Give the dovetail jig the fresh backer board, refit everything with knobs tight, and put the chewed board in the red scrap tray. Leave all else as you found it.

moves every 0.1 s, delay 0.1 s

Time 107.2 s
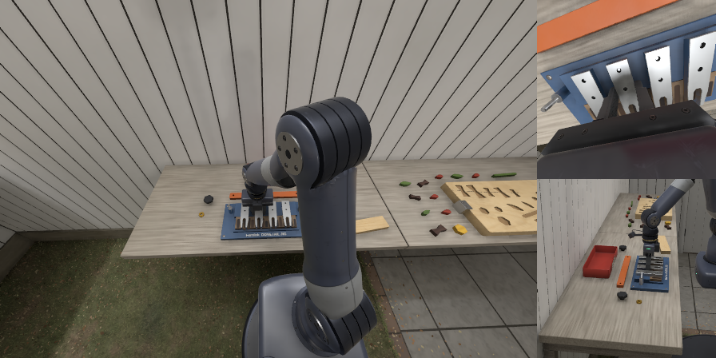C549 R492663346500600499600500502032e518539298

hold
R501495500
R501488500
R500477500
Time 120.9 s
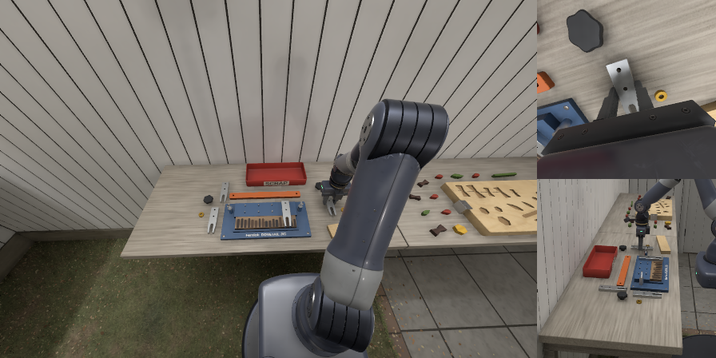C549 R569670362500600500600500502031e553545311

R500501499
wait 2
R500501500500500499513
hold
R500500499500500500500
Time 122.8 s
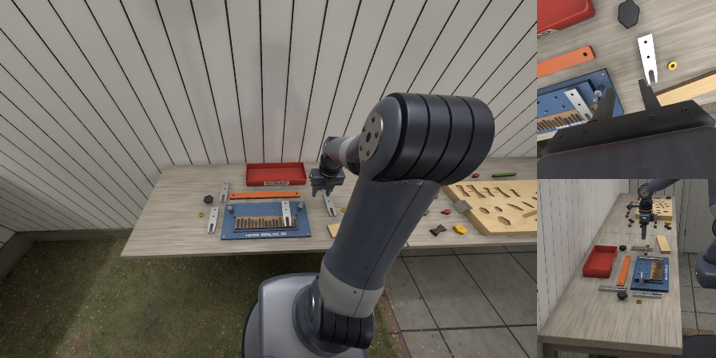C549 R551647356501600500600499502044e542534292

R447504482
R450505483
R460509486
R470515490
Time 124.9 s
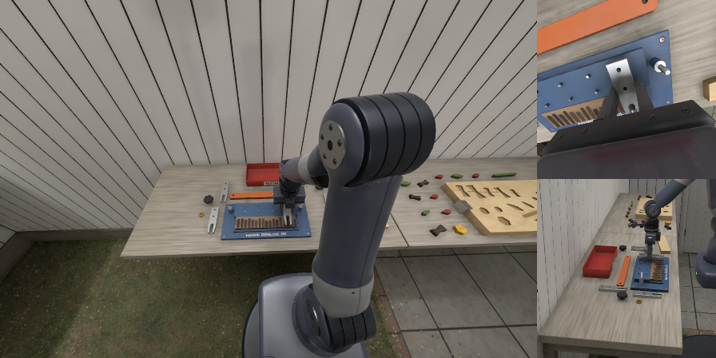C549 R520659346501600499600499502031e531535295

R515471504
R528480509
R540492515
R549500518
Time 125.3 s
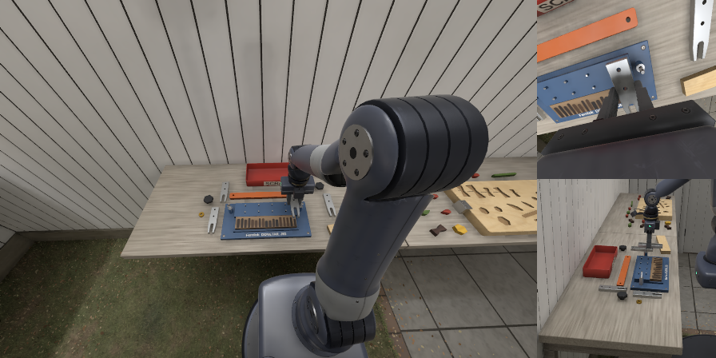C549 R529648349500600500600500502031e534533287

R552506519
R550512518
R536526513
R521539508
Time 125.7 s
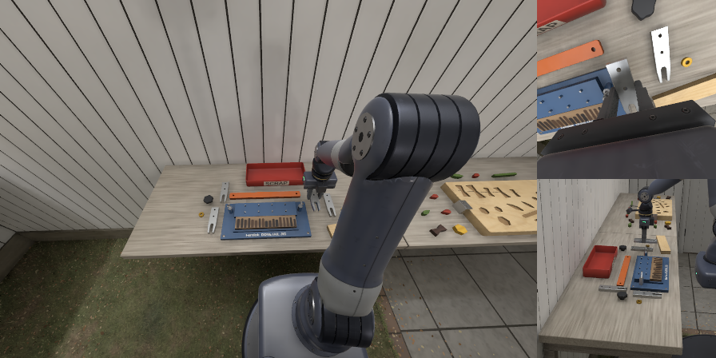C549 R549652357500600499600500502031e541535294

R509541503
R502535501
R500523500
R500514499
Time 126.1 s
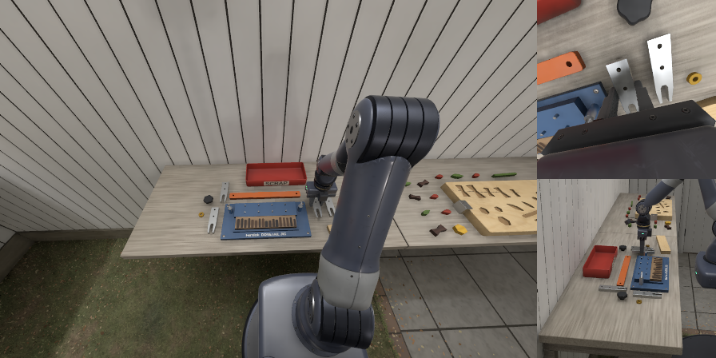C549 R553669358500600499600500502031e544541307

R500506499
hold
hold
R500501499500500500513
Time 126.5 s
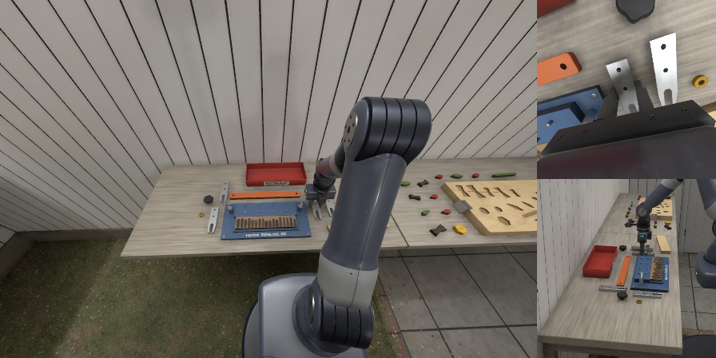C549 R553671358500600499600500502031e545543310

hold
hold
hold
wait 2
R500494499
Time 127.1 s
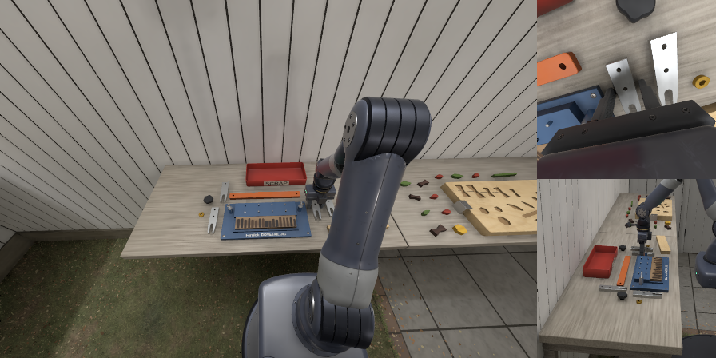C549 R553671358501600499600499502044e545543310

R500486499
R500474499
R498464497501501500503
R491459491501506502500
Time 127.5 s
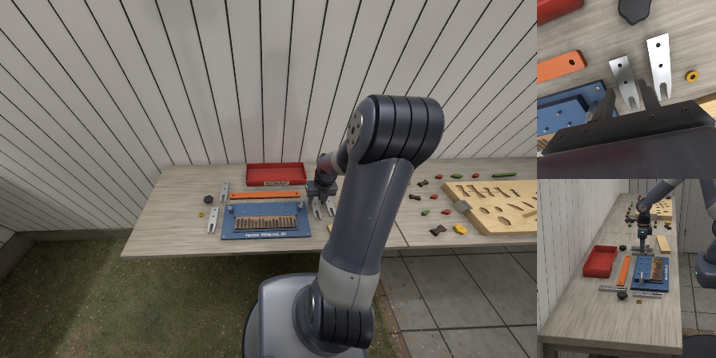C549 R553663358501600500600499502044e544540306

R482460483502511504505
R472474475503517506500
R466490468503521508503
R463502466502523509500
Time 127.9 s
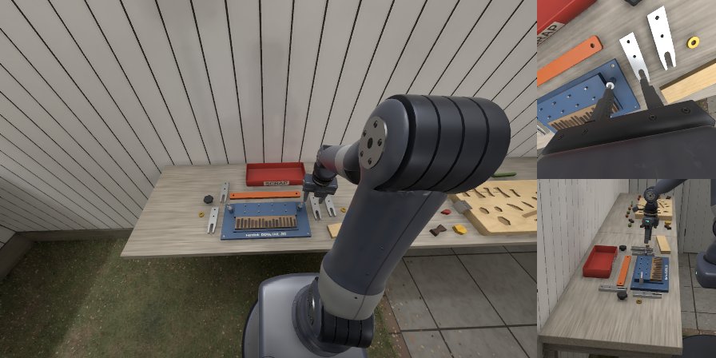C549 R543650350495600504598506482053e541533289

R463509466502522509503
R466511469501520509500
R471510473501518508500
R481511483500512506500
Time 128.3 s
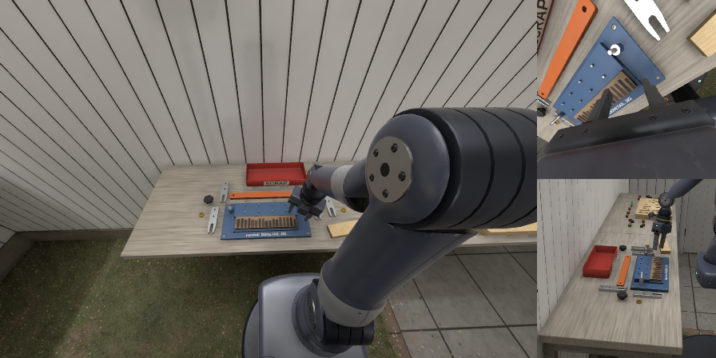C549 R528653336484598510586519453056e538530277

R492510492500505503500
R498506498
R499502499
hold
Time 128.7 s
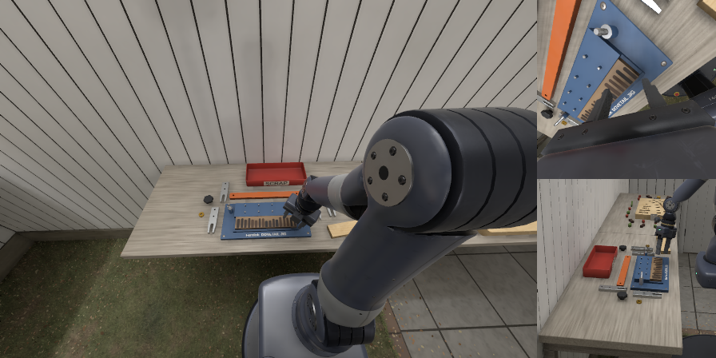C549 R524657333482598512581522446056e537530277

R501500500
hold
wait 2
R500507500
R499514501
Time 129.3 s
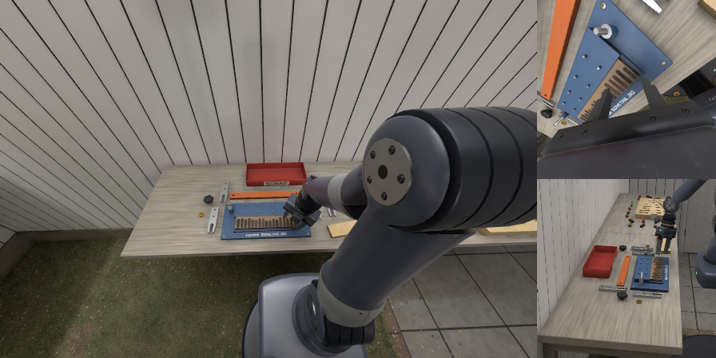C549 R524657333482598512581522446056e537530277

R499516501
R499514501
R497508502
R495503503
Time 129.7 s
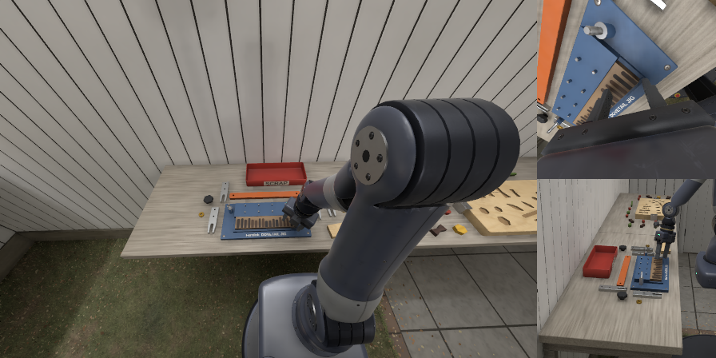C549 R523663333482598512581522446056e536532285

R496499502
hold
R498497502
R498495502501501501500
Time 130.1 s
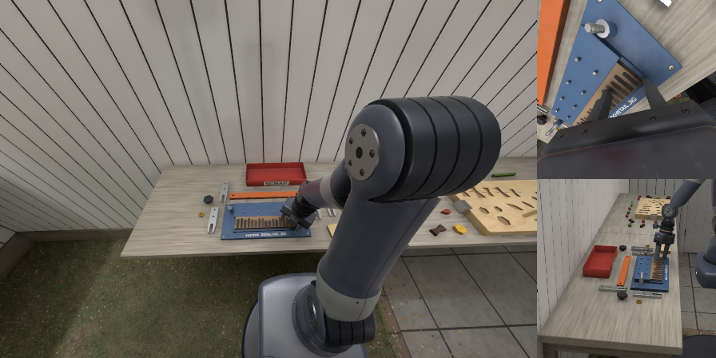C549 R522664334482598512582521446057e536532286

R498493502501503501500
R499493504501507501500
R500495506501516501500
R502497508501525501500
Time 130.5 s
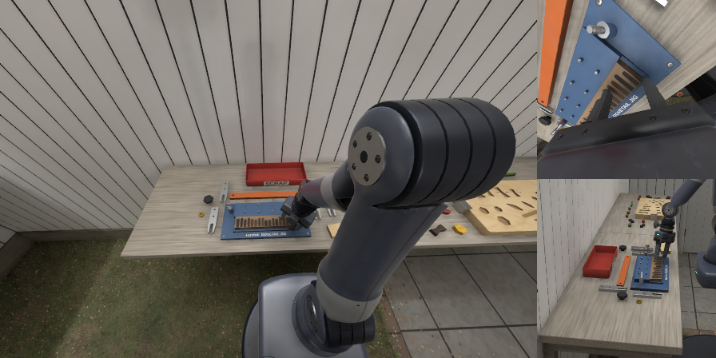C548 R522662334483598512579521442057e536532284

R503498509501529501500
R504498509501530501500
R505498508500529500500
R505499507499526499500
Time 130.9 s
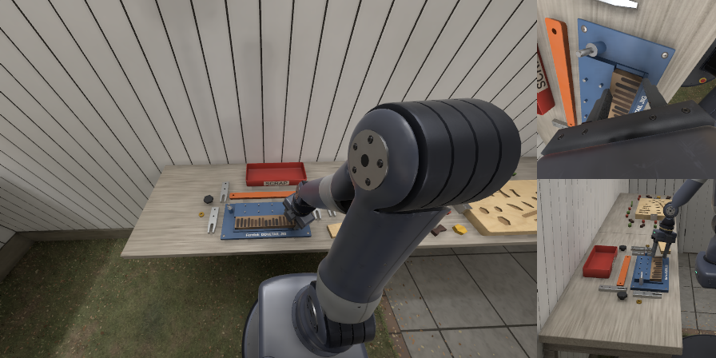C548 R524661337489598518549521416057e535531283

R504500507496520498500
R503501506492514498500
R502502505489509498500
R501502504489505498500
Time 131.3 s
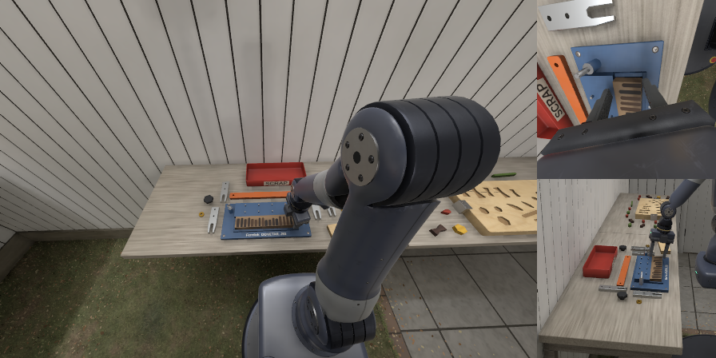C548 R526662338497599512522512403057e534532286

R500502504493501498500
R500501503497500499460
R500499503500500500460
R500499503501500500460
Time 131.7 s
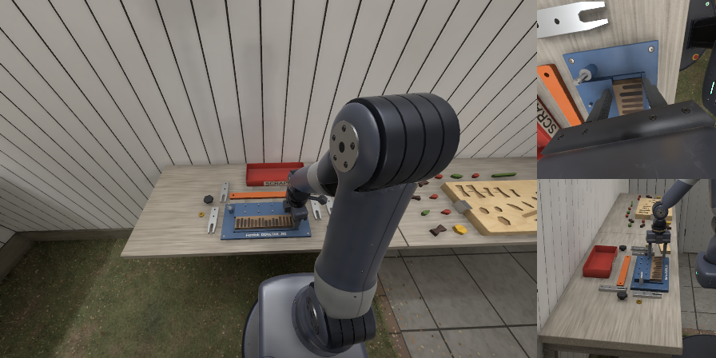C549 R526663338500600499518499402057e533534292

hold
hold
R500498505501500501460
R500498505501500501490
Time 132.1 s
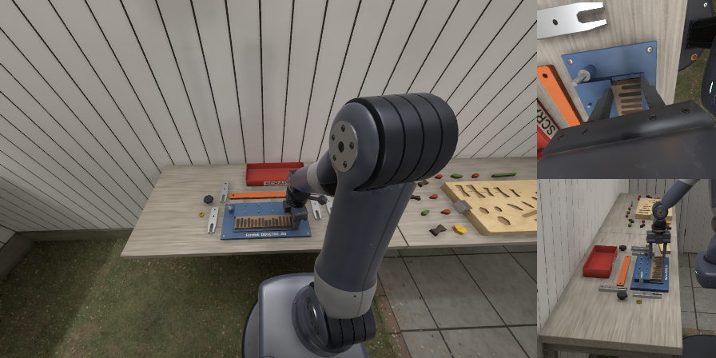C548 R526663338501600498518498402053e533534292

R500498505502499500490
R499498505502498500490
hold
hold
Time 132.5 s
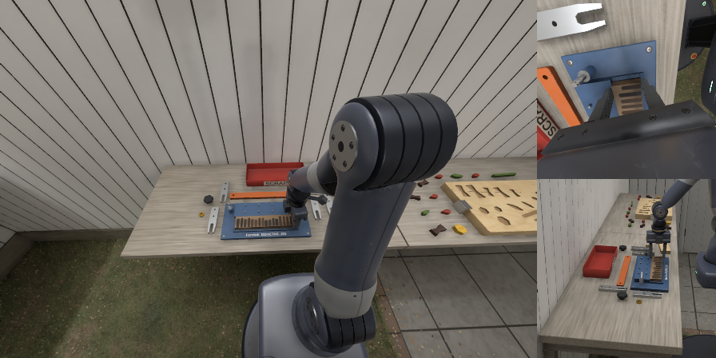C548 R526663338501600498517498401052e533534292

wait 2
R501498504502502501500
R502498502502507501500
R503498501502509500500
R503498500502508500500
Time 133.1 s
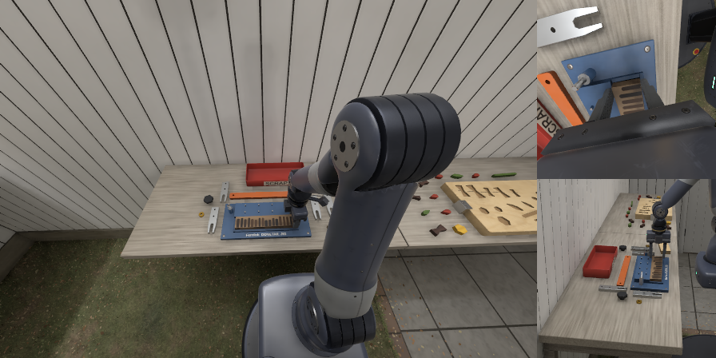C549 R527663338500600498509498400051e533534292

R502497499501505500500
R501495499500502500490
R500491500
R500487500
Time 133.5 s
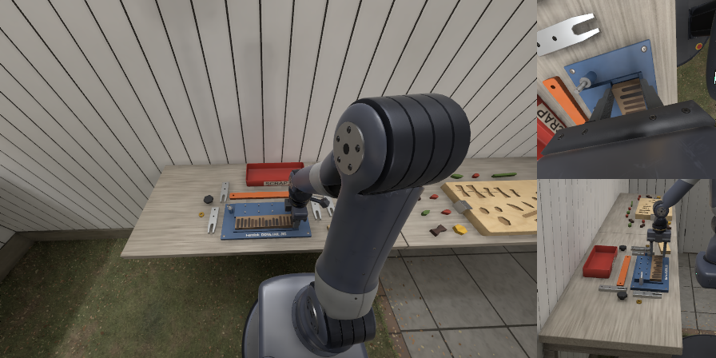C549 R527661337501600499503499400050e534533290

R501486500
R501487500
R500491500
hold
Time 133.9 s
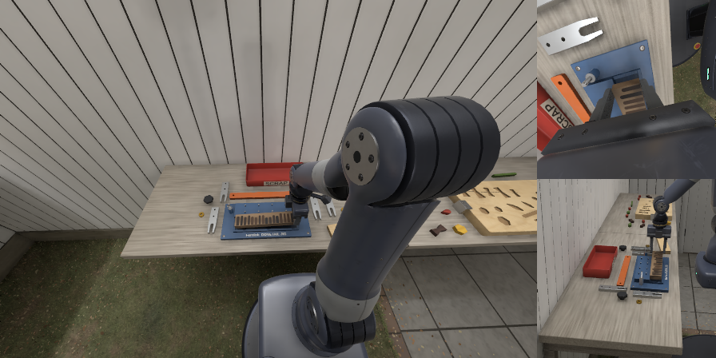C549 R527656337501600499503499400049e534532285

R500499499500501501500
hold
hold
hold
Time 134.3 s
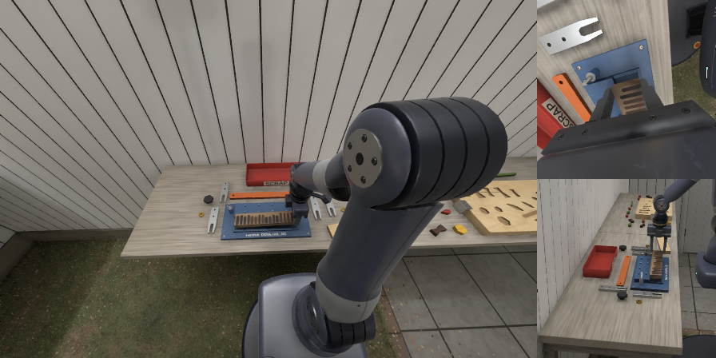C549 R527655337500600499502499400049e535532284

hold
R501493501
R502486504
R503481515
R505481529500500502500
R508489543
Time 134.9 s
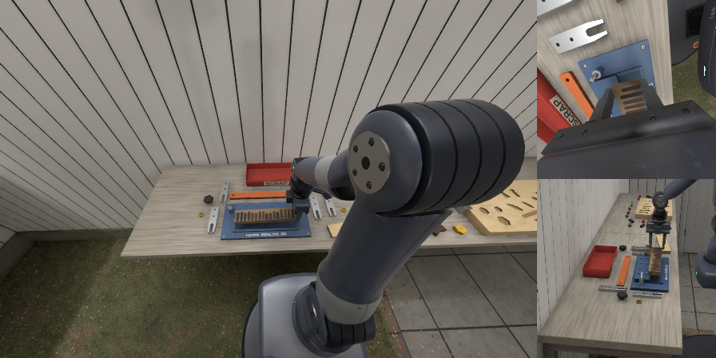C549 R528650340500600499502499400049e535531282

R510497552501499502500
R511500554501499502500
R511500554501500502500
R510500555500500502500
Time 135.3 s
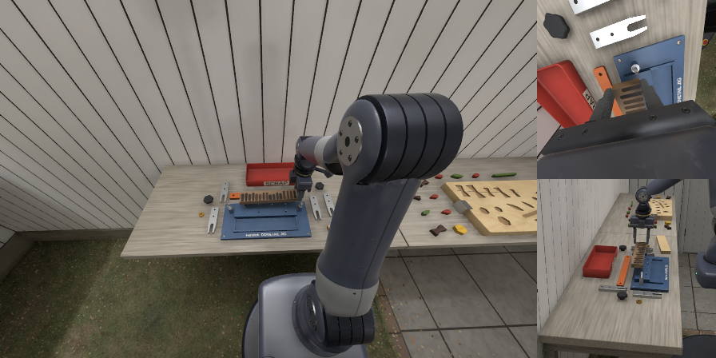C549 R532648361497600499503499400049e536535296

R510500555500500502500
R510500555501500502500
R510500553501500502500
R509502548501500502500
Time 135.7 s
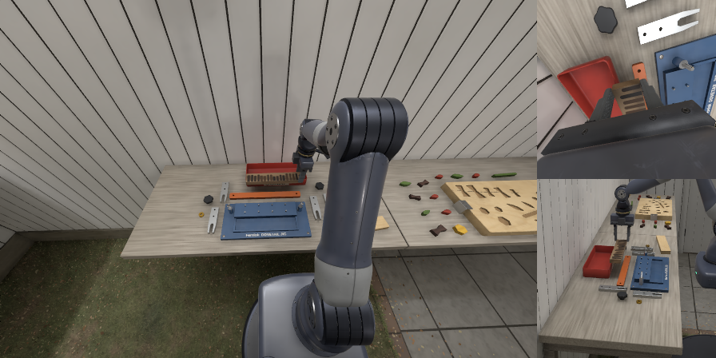C549 R537648385495600499503499400049e538545313

R508505541
R505509525
R502510510501500501500
R501506502
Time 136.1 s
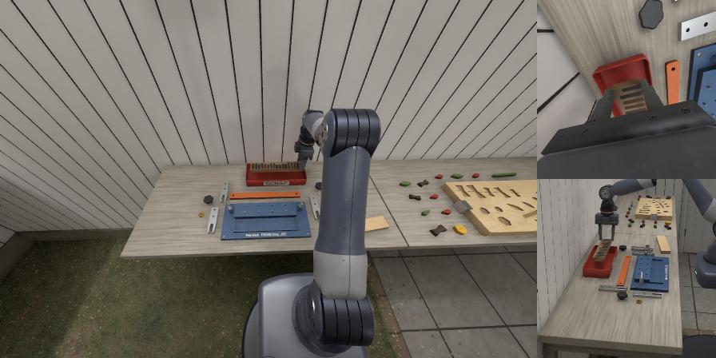C549 R540651402493600499503499400049e540556326

hold
R500500499
hold
R500499499
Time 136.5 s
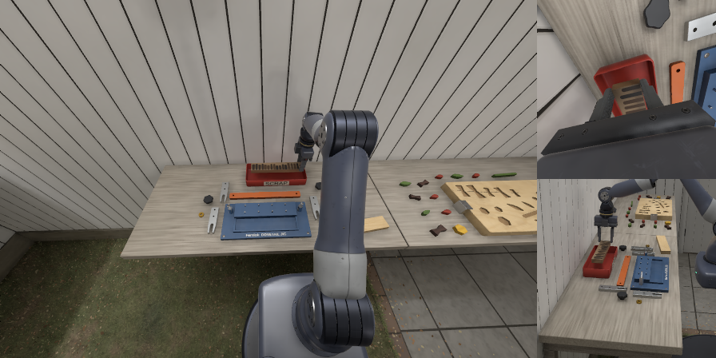C549 R540653403493600500503500400049e540557327

hold
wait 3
R500498498
hold
hold
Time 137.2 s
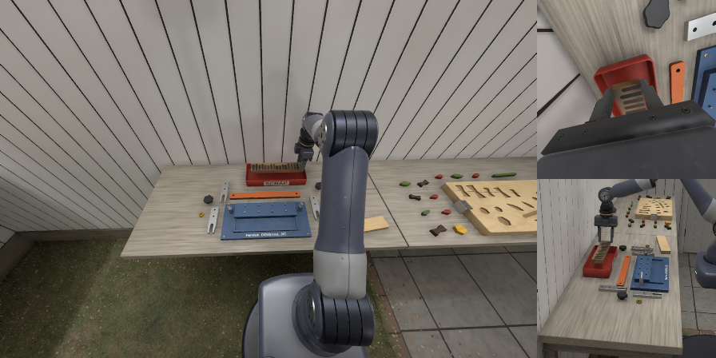C549 R540653403493600500503500400049e540557327

hold
R499504500
R499510500
R499518500
R500524499
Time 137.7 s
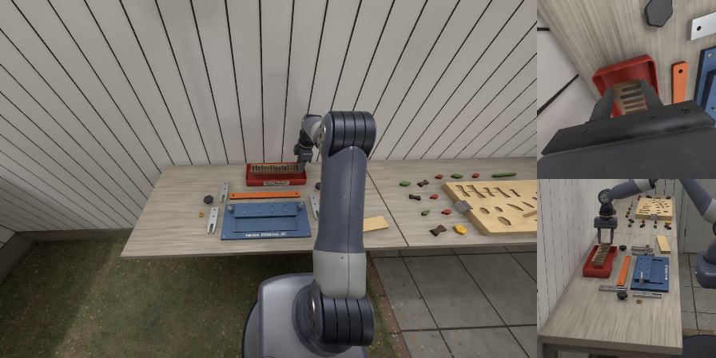C549 R540656403493600500503500400049e540558328

R500524499
R500519498
R500512498
R500508499
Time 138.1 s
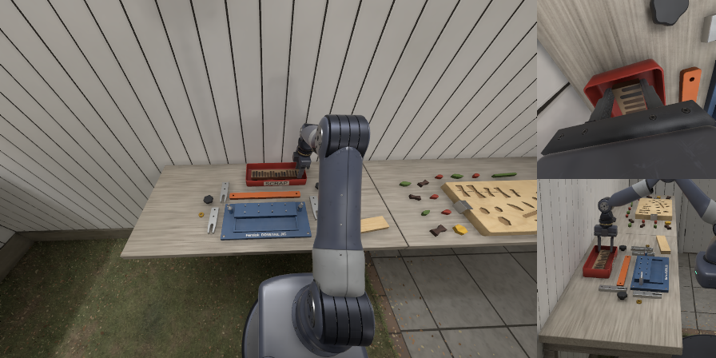C549 R540666403493600500503500400049e540561331

hold
hold
hold
R501501499500500500511
hold
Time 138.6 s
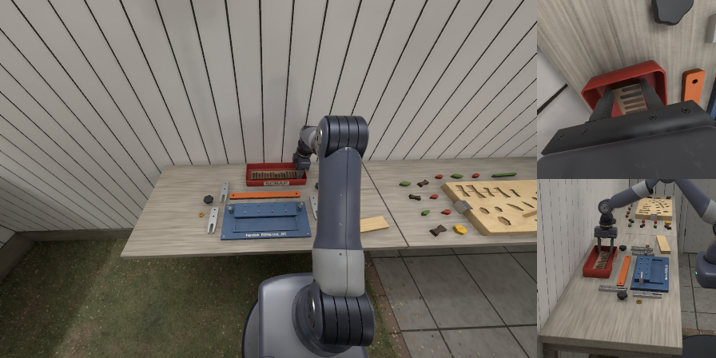C549 R540667403493600500503500400049e540562332

hold
hold
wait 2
R500493499
R500484499
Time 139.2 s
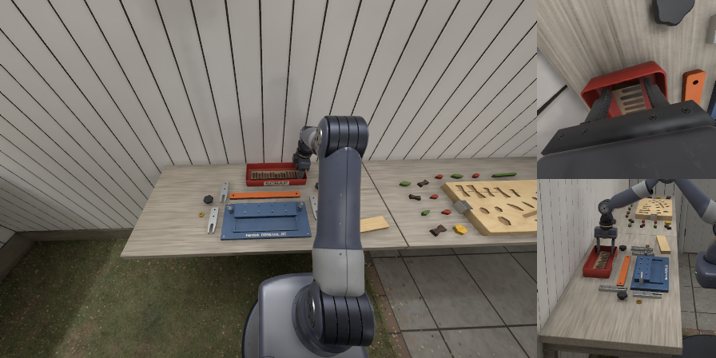C549 R540668403493600500503500400060e540562332

R500471499
R501461497
R504453492500499500500
R508454484
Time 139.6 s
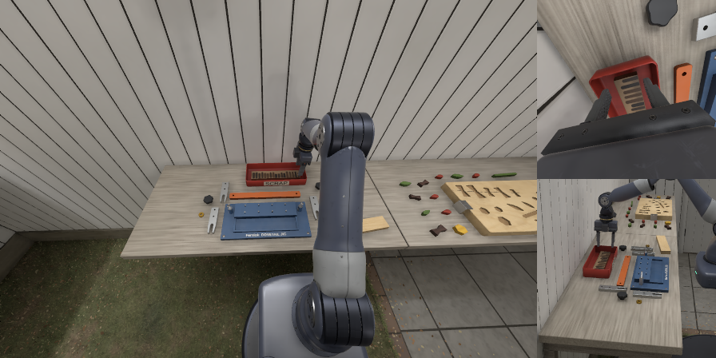C549 R540657403493600500503501400060e540558328

R514463472500499499500
R520478461500498498500
R523494455500497499500
R524505453499497499503
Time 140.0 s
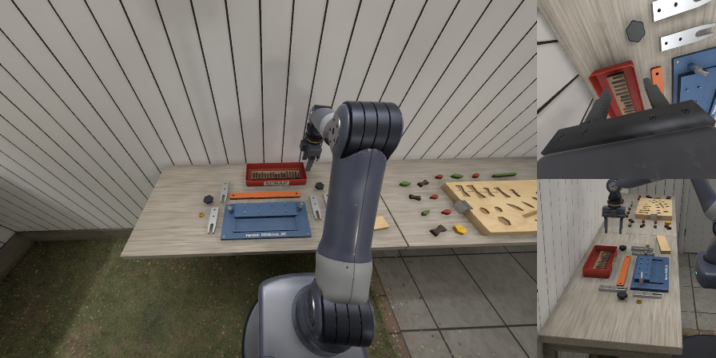C549 R545641392494600501505501400060e542546315

R524511453499498498500
R524513453500498498500
R524514453500498498500
R524514453500497498500
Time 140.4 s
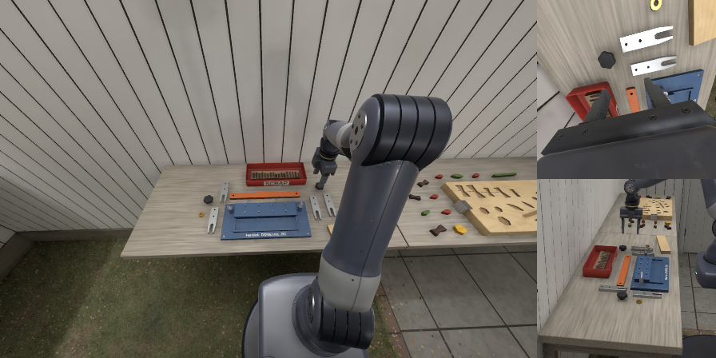C549 R555645372496600500509501400063e545539302

R524514453
R524513453499498499503
R524513454499497498500
R524514455
